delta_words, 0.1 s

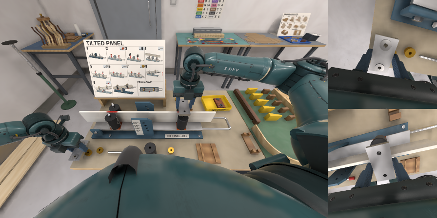R 91 361 336, 0 100 0, 100 0 -1, 48. L -391 499 191, 0 100 1, 100 0 0, 48. Base. Head -15 49. Camera 551, 0 75 66, 100 0 0

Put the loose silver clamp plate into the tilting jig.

R down 3 close 18 L up 1 close 17 B500500500
